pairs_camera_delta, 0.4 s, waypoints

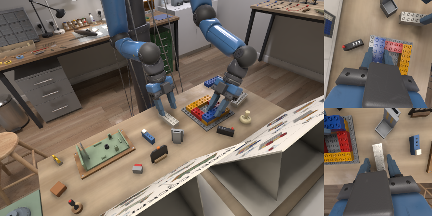R 22 4 704, 30 86 41, -76 47 -45, 50. L 204 12 692, -39 86 33, -55 -51 66, 31. Base. Camera 530, -8 -75 -66

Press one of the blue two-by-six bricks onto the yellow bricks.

R: position x=+1 y=+3 z=-1 rotation rx=+0.2 ry=-0.1 rz=+0.1 | L: position x=+1 y=+10 z=+10 rotation rx=+1.0 ry=+0.5 rz=-0.8 grip=-12 | base forward=+0 left=+0 turn_left=+0.0
